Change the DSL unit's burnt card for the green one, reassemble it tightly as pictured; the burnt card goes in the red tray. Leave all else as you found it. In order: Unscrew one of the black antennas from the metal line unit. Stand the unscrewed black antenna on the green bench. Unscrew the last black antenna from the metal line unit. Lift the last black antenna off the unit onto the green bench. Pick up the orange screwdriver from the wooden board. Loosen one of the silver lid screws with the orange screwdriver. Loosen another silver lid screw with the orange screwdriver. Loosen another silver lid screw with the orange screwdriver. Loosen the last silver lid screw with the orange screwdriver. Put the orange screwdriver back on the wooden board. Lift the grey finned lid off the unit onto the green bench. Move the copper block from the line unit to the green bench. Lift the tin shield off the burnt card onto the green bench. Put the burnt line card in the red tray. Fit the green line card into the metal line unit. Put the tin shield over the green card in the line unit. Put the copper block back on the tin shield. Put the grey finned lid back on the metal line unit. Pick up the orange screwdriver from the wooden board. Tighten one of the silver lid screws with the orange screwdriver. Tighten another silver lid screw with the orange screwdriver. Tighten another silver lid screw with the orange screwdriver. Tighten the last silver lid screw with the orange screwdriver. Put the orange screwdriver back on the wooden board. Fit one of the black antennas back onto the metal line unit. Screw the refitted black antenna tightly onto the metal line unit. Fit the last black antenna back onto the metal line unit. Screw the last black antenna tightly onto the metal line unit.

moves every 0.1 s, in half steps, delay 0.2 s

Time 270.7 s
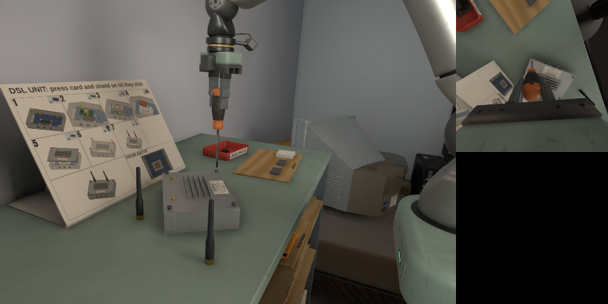C516 R497526439500600500561500421031e576440405

R501500499499384499500
R500502500500382500500
R500500500500382500500e512506525
R500500500500382500500
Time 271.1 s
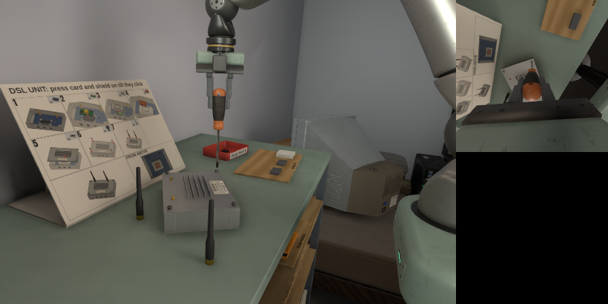C516 R497526439500600500600500509031e578440409

R501500501500382500500
R503500500500384500500
R503500500500384500500e513510532
R501500501500382500500
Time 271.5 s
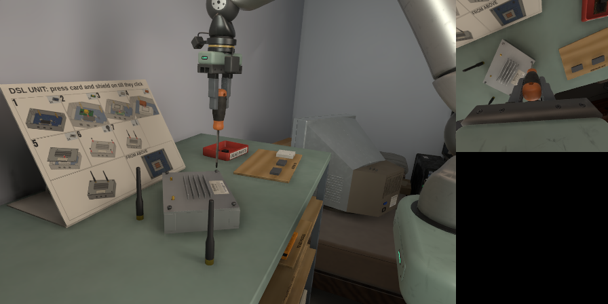C516 R497526439500600500555500584031e580442415

R500502503499382499500
R499500501500382500500
R500500503500384500500e511518536
R501500501500384500500
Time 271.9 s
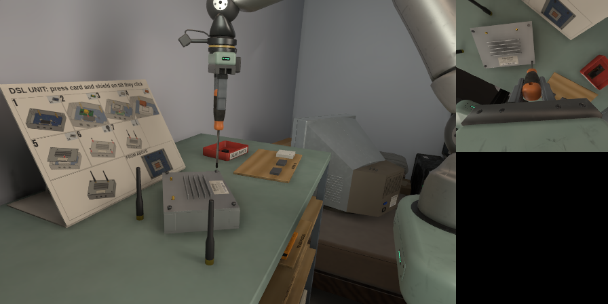C516 R497526439500600500479500598031e583444421

R499502501500382500500
R497500500500382500500e510526540
R499500501500382500500
R499500501500392500500
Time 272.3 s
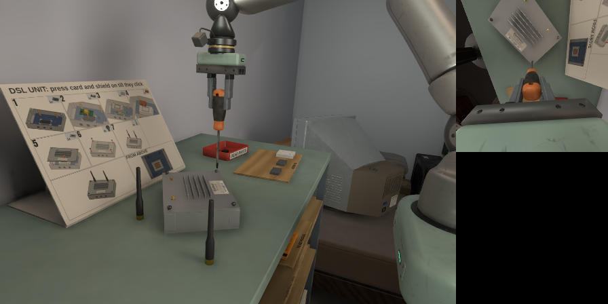C516 R497526439500600500406500535031e585448429

R499500499500434500500
R500500500500476500500
hold
hold
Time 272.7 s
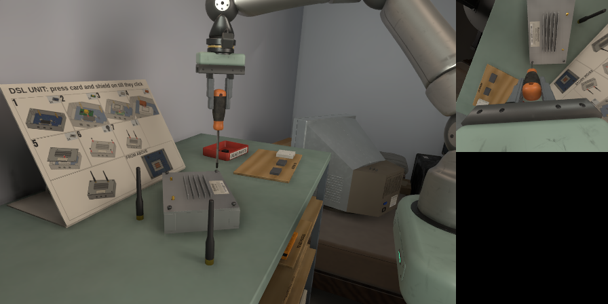C516 R497526440500600500404500472031e586454436

R499508499
R499516499
R499514499
hold
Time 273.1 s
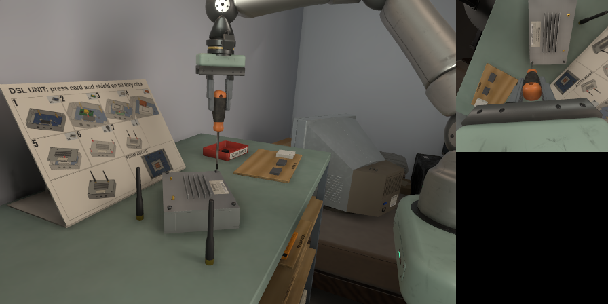C516 R497528439500600500404500472031e586454436

hold
R501504501499548501500e500492492
R503506500499596501500
R501506499500614500500
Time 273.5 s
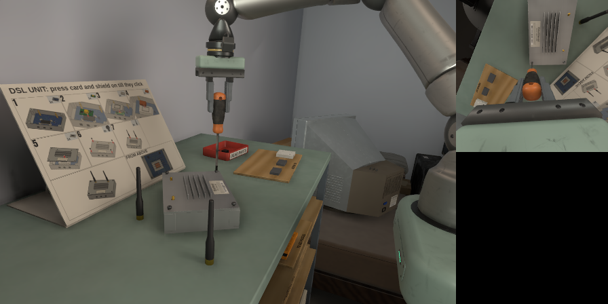C516 R497528439500600500404500472031e586454437

R501506499501616499500
R501506499500616500500e490480466
R501506499500616500500
R501506499500616500500
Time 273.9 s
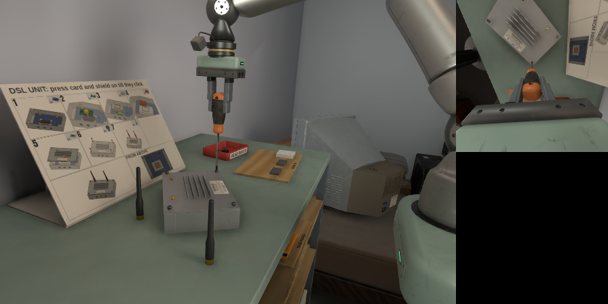C516 R497528439500600500412500548031e584448429

R500506497500616500500
R500506500500616500500
R499506499499616499500e488492475
R499506499500616500500
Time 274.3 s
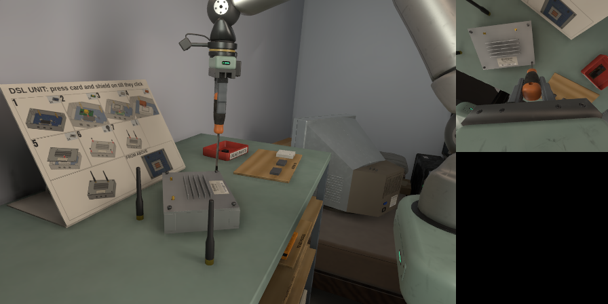C516 R497528439499600500492500600031e583444421

R500506500500616500500
R500506500500616500500
R499506501500616500500
R499506501500616500500e489496483
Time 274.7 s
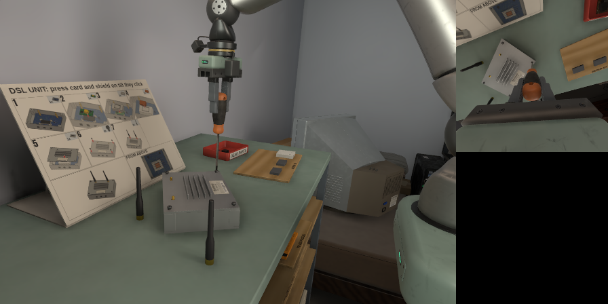C516 R497528439500600500571500571031e580442415

R499506501500614500500
R499506501500616500500
R499506501501616499500
R499506501500616500500
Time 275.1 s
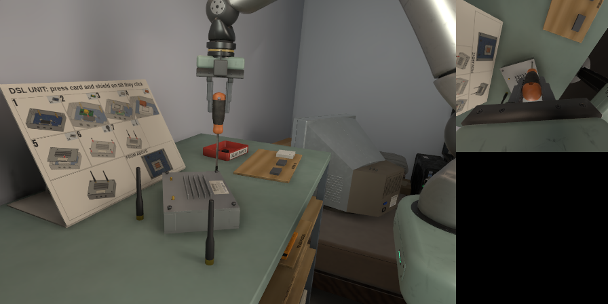C516 R497528439499600500600500491031e578441410

R501506501500616500500
R500504500500616500500e491500487
R499500501500602500500
R501492501500534500500
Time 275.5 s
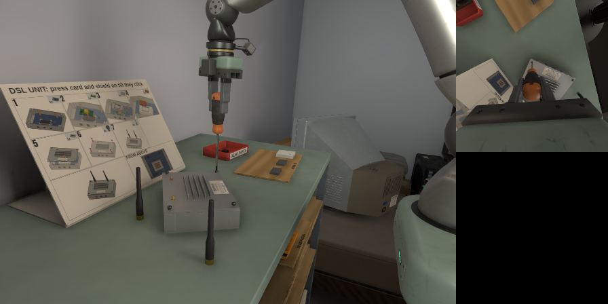C516 R496528439500600500557500418031e575440405

R501484499500458500500
R501486499500410500500
R500496500500390500500
R500500500500384500500
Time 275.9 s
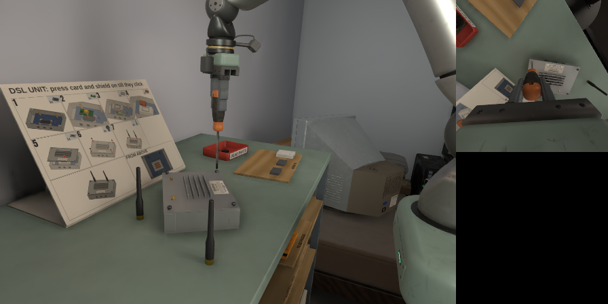C516 R497526439500600500553500415031e575440404

R501500499500384500500e512504525
R501500499500384500500
R503500500500382500500
R501500499499382499500
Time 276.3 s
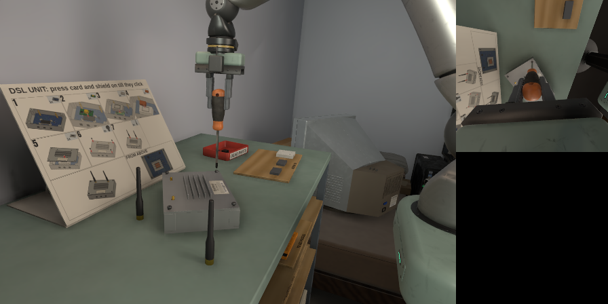C516 R497526439500600500597500476031e578440408

R501500499501384499500
R501500501500384500500e512506527
R501500501500382500500
R501502504500382500500
